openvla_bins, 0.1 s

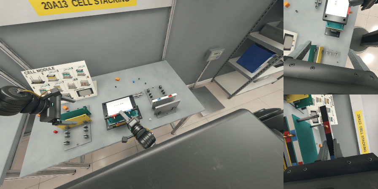R -121 114 615, -70 -59 41, 0 -58 -82, 16. L -340 84 510, 36 31 88, 33 84 -43, 110. Base. Camera 1601, 0 -59 -81

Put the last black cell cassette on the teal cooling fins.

128 129 129 128 128 128 1 128 128 128 128 128 128 254 128 128 128
